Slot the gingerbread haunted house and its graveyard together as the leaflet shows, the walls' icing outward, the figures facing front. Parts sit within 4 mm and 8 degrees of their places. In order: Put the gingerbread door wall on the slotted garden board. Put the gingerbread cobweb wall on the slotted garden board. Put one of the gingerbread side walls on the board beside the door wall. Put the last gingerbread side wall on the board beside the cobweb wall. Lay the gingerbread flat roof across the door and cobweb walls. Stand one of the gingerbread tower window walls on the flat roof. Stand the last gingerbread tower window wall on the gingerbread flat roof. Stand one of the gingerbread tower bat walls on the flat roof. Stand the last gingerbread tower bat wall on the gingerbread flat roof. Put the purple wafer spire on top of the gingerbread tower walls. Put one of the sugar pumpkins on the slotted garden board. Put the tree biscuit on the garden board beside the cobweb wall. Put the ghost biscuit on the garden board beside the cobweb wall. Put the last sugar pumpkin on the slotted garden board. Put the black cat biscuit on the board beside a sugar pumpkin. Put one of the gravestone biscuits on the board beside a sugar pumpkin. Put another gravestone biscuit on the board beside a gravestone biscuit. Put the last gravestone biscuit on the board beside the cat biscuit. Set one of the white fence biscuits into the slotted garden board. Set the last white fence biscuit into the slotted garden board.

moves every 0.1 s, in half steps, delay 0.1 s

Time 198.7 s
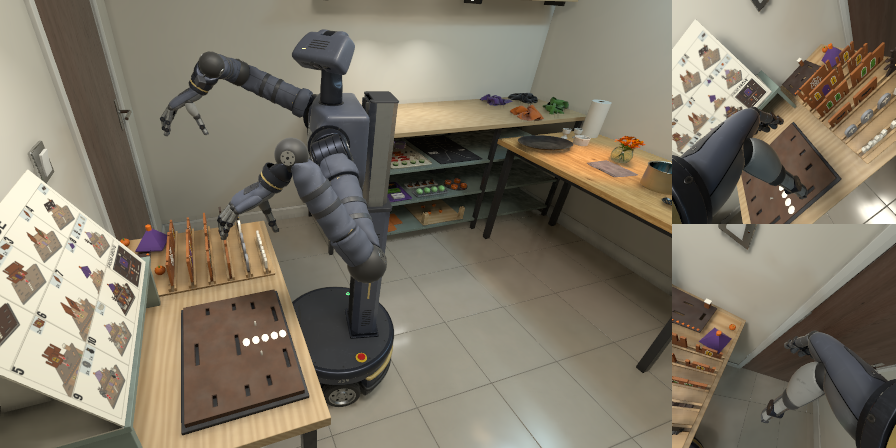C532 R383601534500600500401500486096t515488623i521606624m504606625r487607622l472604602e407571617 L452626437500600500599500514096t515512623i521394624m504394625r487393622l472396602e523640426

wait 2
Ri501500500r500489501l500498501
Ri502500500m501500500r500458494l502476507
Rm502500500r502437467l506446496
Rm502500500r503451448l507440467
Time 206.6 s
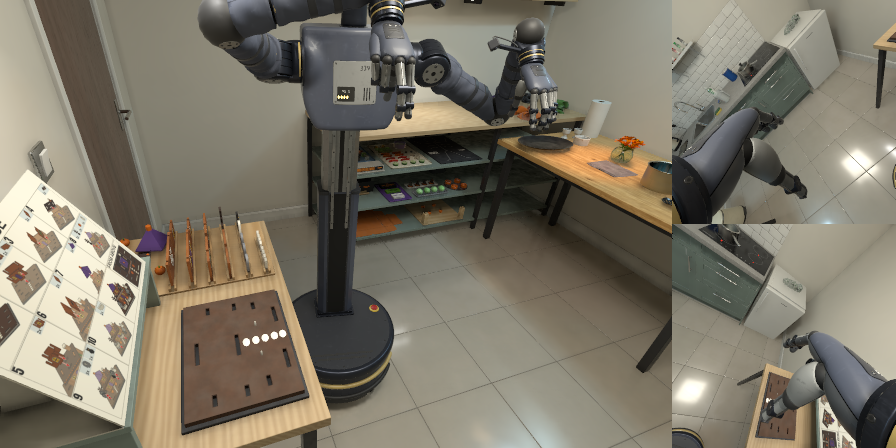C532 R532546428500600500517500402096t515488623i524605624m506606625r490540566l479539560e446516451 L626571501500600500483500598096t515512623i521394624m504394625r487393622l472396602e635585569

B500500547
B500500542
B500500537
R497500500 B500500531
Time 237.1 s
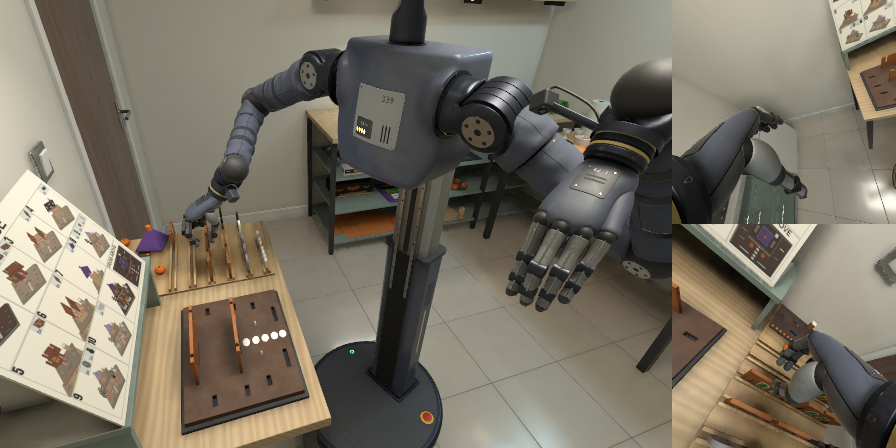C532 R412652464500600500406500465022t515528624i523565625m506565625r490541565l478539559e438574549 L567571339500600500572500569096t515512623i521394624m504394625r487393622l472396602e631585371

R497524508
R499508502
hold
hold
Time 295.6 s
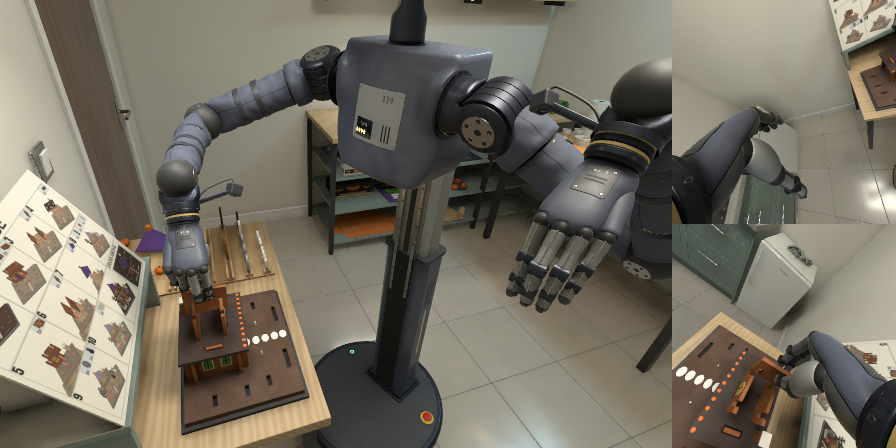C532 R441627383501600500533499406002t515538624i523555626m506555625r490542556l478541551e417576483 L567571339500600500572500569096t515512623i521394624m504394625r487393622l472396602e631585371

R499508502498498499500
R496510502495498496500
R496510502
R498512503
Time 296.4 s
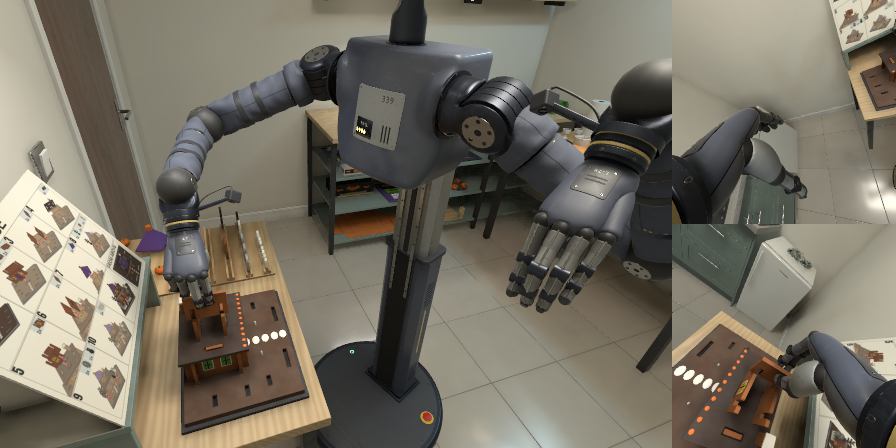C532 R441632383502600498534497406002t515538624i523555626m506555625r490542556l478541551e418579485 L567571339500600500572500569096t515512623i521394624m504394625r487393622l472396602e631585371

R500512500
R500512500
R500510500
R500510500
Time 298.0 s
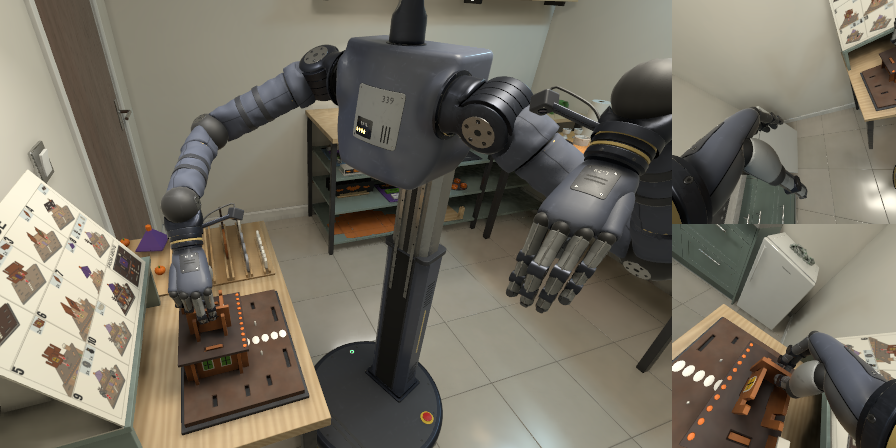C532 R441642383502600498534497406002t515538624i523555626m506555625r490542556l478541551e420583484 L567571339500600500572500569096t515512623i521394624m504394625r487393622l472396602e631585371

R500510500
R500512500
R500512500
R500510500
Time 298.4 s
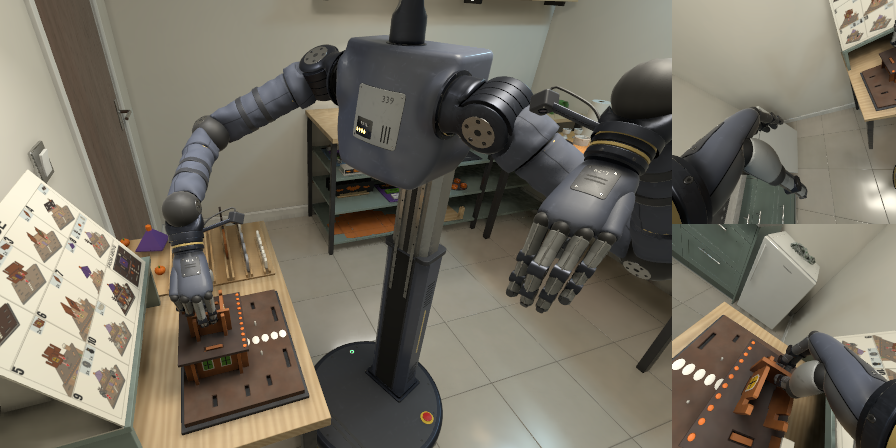C532 R441644383502600498534497406002t515538624i523555626m506555625r490542556l478541551e420584484 L567571339500600500572500569096t515512623i521394624m504394625r487393622l472396602e631585371

R500506500
hold
R499504502501500498500
hold
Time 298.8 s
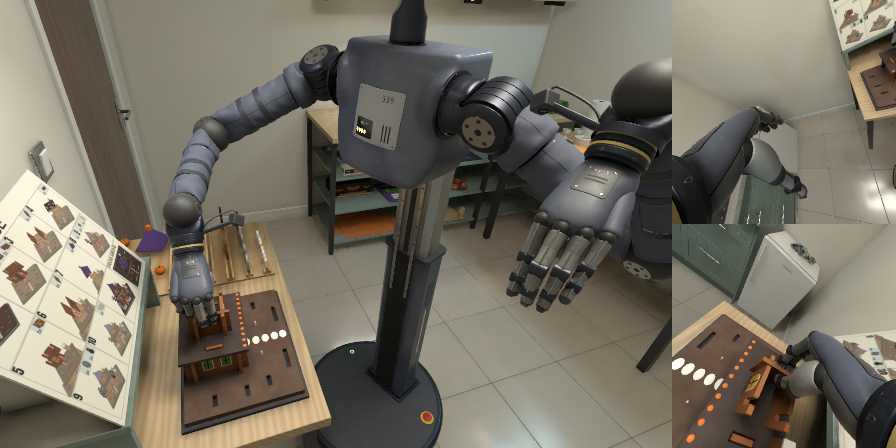C532 R441645383502600497534497406002t515538624i523555626m506555625r490542556l478541551e421585484 L567571339500600500572500569096t515512623i521394624m504394625r487393622l472396602e631585371

hold
Rt502510497i499495498m499496498
Rt501503499i500498499m500499499
Rt500499500i500501500m500501500
R500502500t500498500i500502500m500502500
R500498500t500497500i500503500m500503500
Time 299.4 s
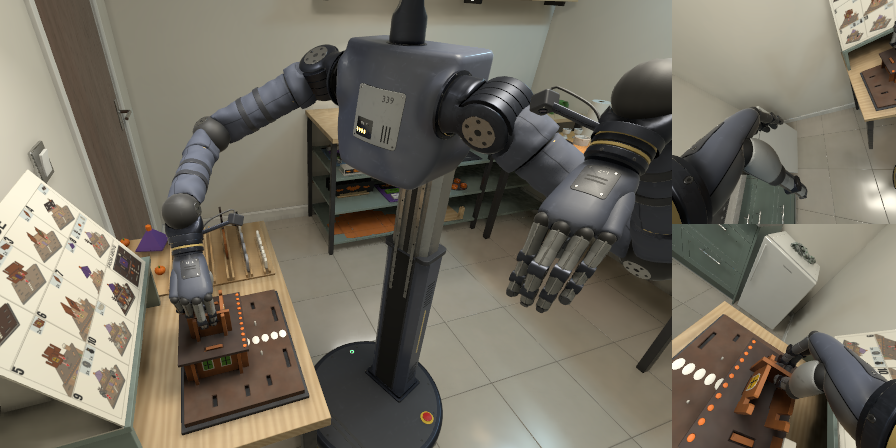C532 R441645383503600498534497406005t515536624i524556626m506556625r490542556l478541551e421585484 L567571339500600500572500569096t515512623i521394624m504394625r487393622l472396602e631585371

R500492500t500496500i500504500m500504500
R500476500t500493500i500508500m500508500r500500503l501499504
R499460504r500499503l500499503
R495442526500510500500r500498507l501498505
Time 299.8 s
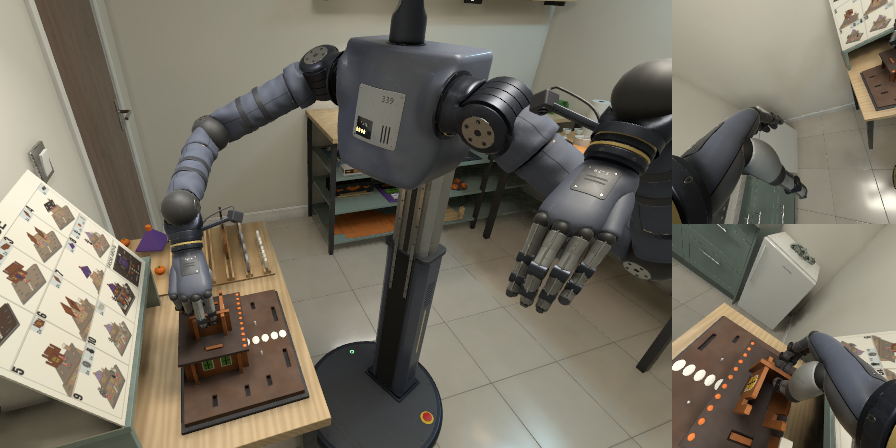C532 R441642383503600498534497406017t515531624i523563626m506563625r490542558l478541553e420584484 L567571339500600500572500569096t515512623i521394624m504394625r487393622l472396602e631585371

R488438554500524500500r500500504l500499503
R480464591500538500500r500500503l500500503
R474496619502550501500r500500502l500500503
R472518630502556501500l500500502
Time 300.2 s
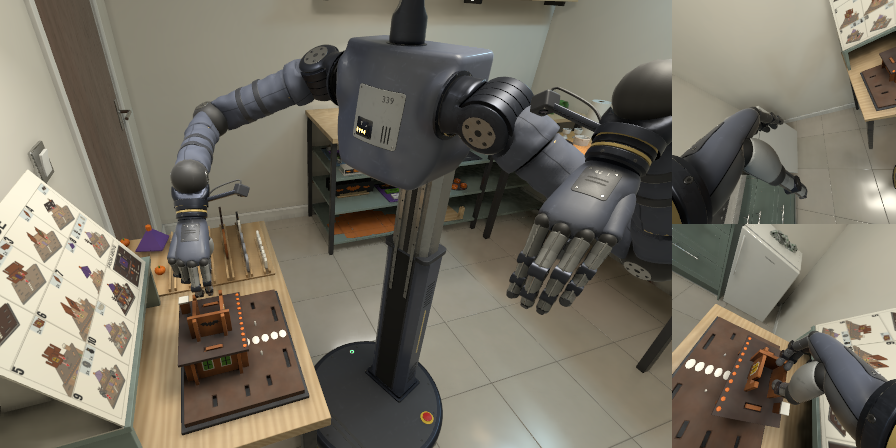C532 R436633401501600497508497400022t515528624i523565626m506565625r490541563l478540558e418578505 L567571339500600500572500569096t515512623i521394624m504394625r487393622l472396602e631585371

R472530630502556501500r500500502
R472536628503556500500l501500501e529472619
R473536626501556498500r500500502
R473538626503556500500
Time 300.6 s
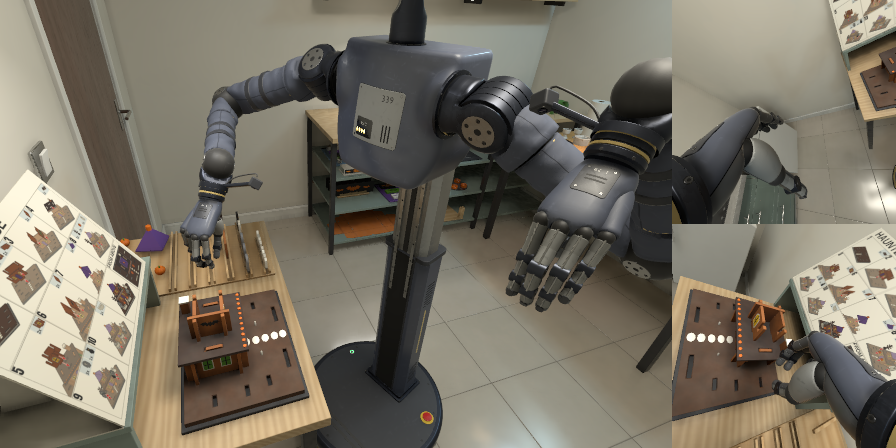C532 R431639426500600498471498404022t515528624i523565626m506565625r490541565l479539559e422575525 L567571339500600500572500569096t515512623i521394624m504394625r487393622l472396602e631585371

R473538626503554500500
R470536626502554501500
R470536626502556501500
R470538626503556500500
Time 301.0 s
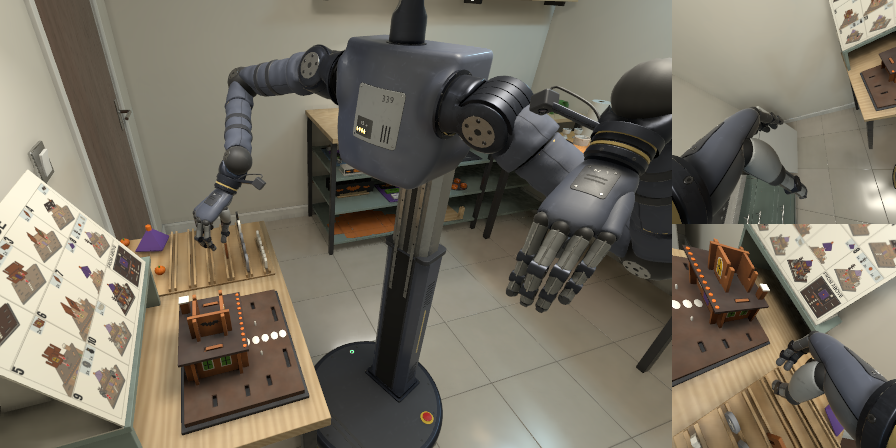C532 R425647454499600499435499424022t515528624i523565626m506565625r490541566l479539559e430565544 L567571339500600500572500569096t515512623i521394624m504394625r487393622l472396602e631585371

R473538623501556498500
R473538616501552498500
R476536603501546498500
R485536569503530500500
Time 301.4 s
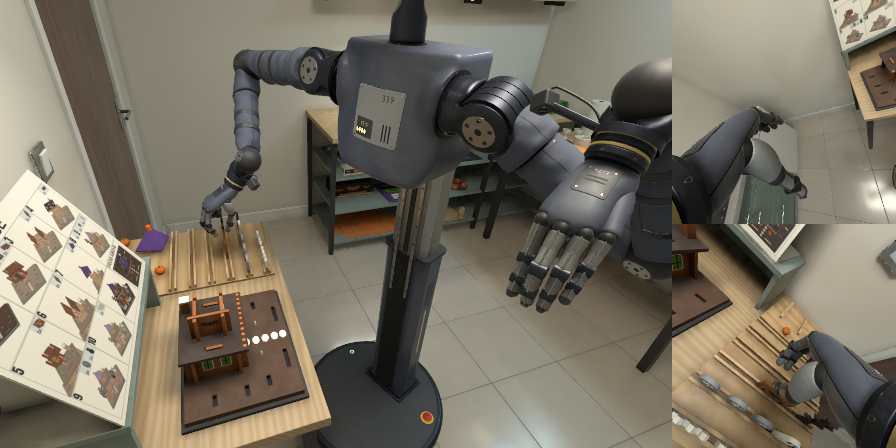C532 R419655480500600500411500455022t515528624i523565626m506565625r490541566l479539559e433554551 L567571339500600500572500569096t515512623i521394624m504394625r487393622l472396602e631585371

R493534535502514501500
R499522512500506500500
hold
hold
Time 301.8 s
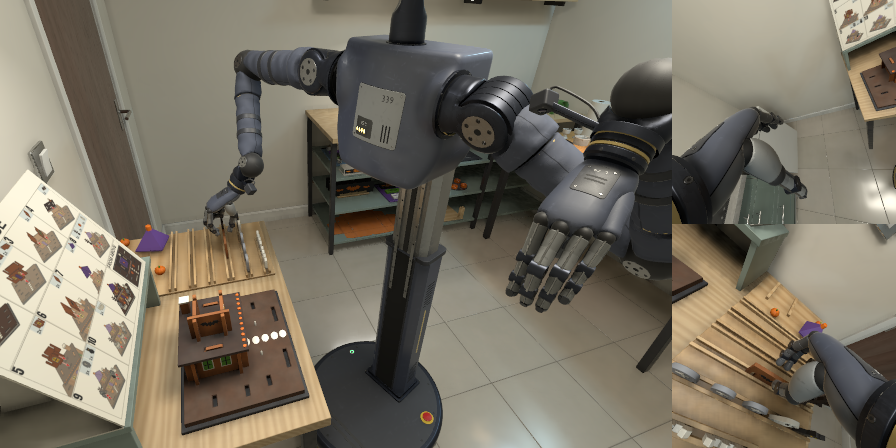C532 R417661487500600500406500465022t515528624i523565626m506565625r490541566l479539559e434554551 L567571339500600500572500569096t515512623i521394624m504394625r487393622l472396602e631585371

hold
R501514498t500504500i500495500m500496500
R501526498t500505500i500494500
R500532500500502500500t500505500i500494500m500495500
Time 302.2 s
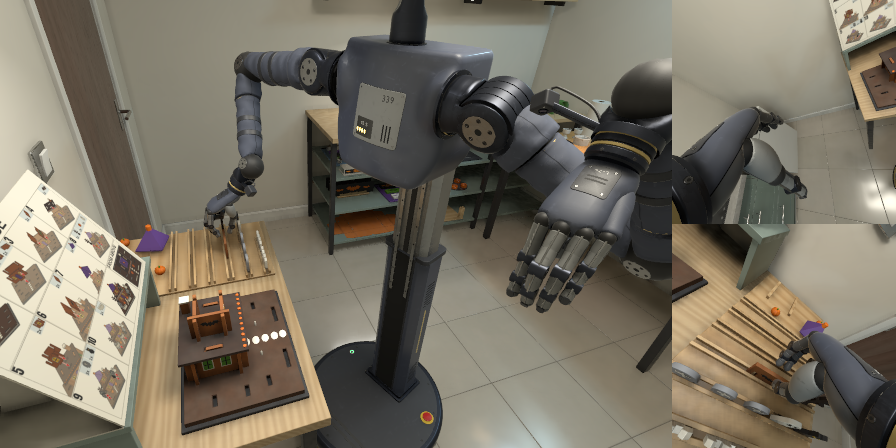C532 R417663487500600500406500465018t515530624i524563626m506563625r490541566l479539559e434555551 L567571339500600500572500569096t515512623i521394624m504394625r487393622l472396602e631585371

R498532499t500505500i500494500m500495500
R501524498t500504500i500494500m500495500
R500514500t500505500i500494500m500495500
R500506500t500505500i500494499m500495500
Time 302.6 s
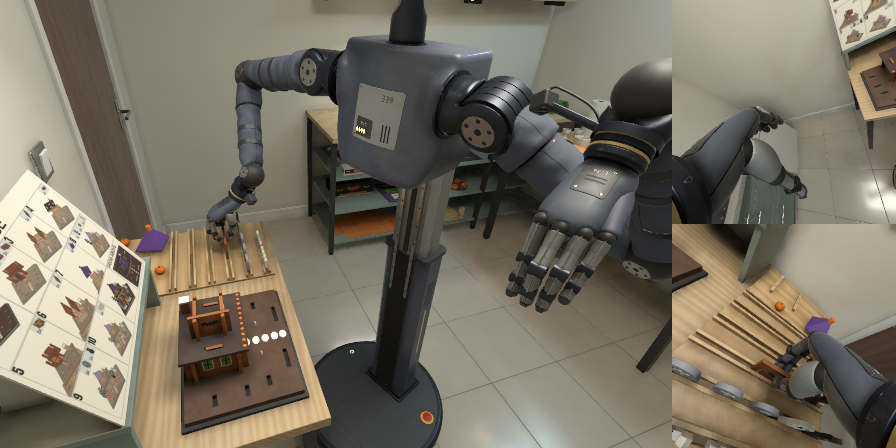C532 R417668487500600500406500466005t515536625i524555626m506557625r490541566l479539559e434561550 L567571339500600500572500569096t515512623i521394624m504394625r487393622l472396602e631585371

Rt500500499i500499499m500495500
Rt501505498i499496498m500499499
Rt501511496i499494498m500499498r500500498l500500499
R500502500t502516495i498492498m500497497r499500497l500500497
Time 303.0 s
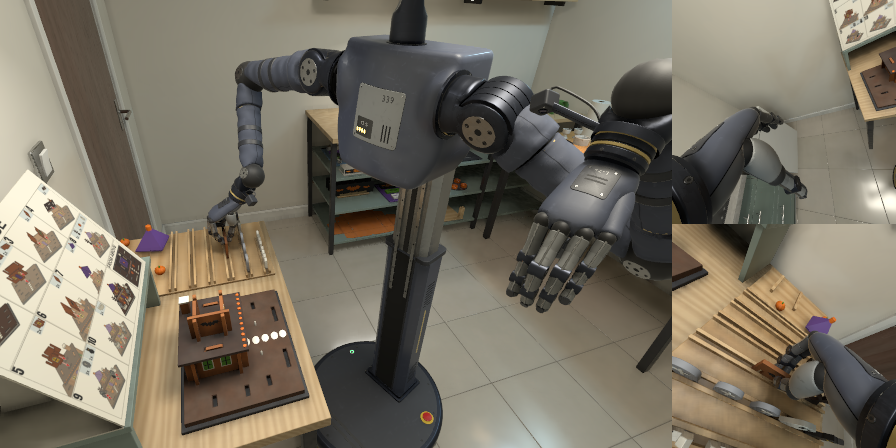C532 R417669487500600500406500466004t515535625i524554626m506555625r490541566l479539559e434562550 L567571339500600500572500569096t515512623i521394624m504394625r487393622l472396602e631585371

Rm500495497
Rr500500497l501500497
Ri498491497r500500497
R500492500m499495498l501501498
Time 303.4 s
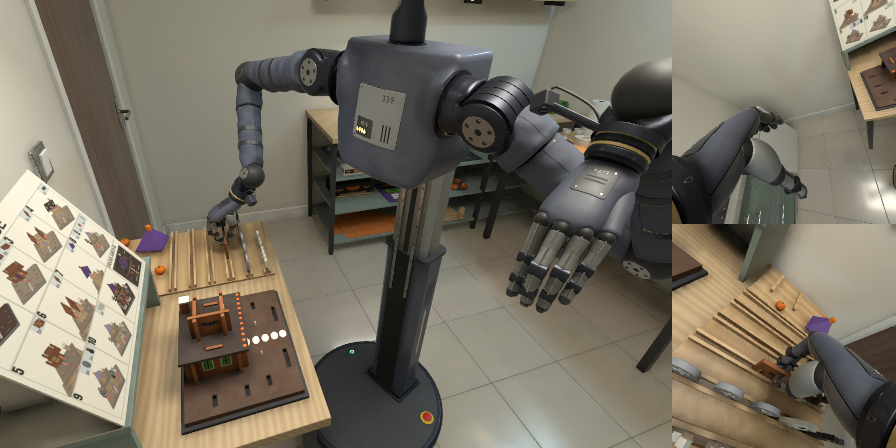C532 R417669487500600500406500466002t515537624i524554626m507555625r490541562l479540556e434562550 L567571339500600500572500569096t515512623i521394624m504394625r487393622l472396602e631585371

R500478500r500500497l500500498
R501458493500496500500
R506438476500488500500r500501497l500500498
R511432450500476500500
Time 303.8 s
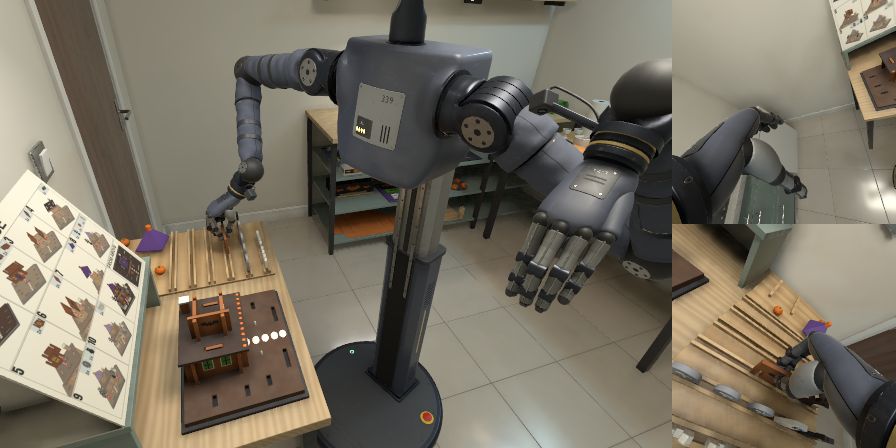C532 R417662485500600500407500464002t515537624i524553626m506555625r490540559l479540554e434558551 L567571339500600500572500569096t515512623i521394624m504394625r487393622l472396602e631585371

R518440418500462500500
R521450398500452500500r500501498l500501499
R522456390500448500500
R523456389500448500500
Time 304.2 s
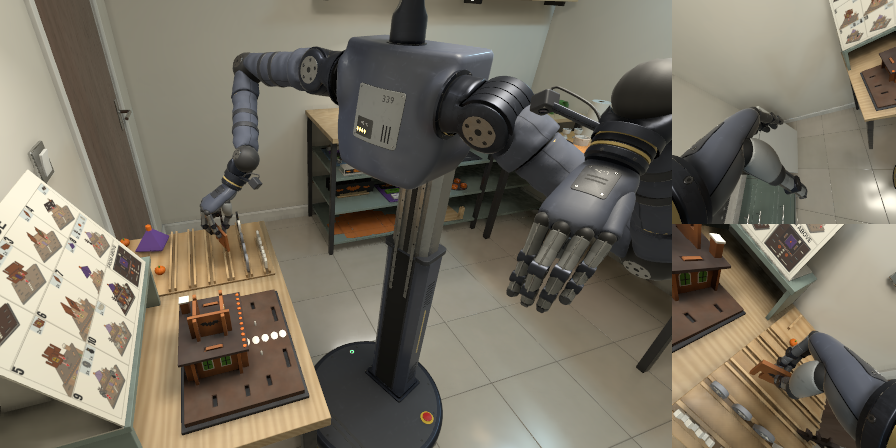C532 R422649464500600500424500434002t515537624i524553626m506555625r490542556l478541552e432558549 L567571339500600500572500569096t515512623i521394624m504394625r487393622l472396602e631585371

R523456389500448500500e477540464
R523456389500446500500
R522456390500446500500
R523456389498448499500
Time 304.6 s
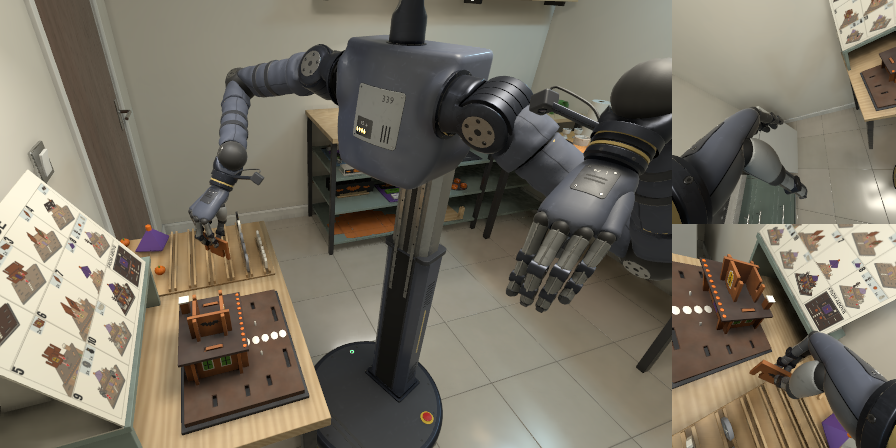C532 R427640443500600501451500413002t515537624i524553626m506555625r490542556l478541552e428565542 L567571339500600500572500569096t515512623i521394624m504394625r487393622l472396602e631585371

R522456390498448499500
R523456392500446500500
R524456390500446500500
R522458393498450499500
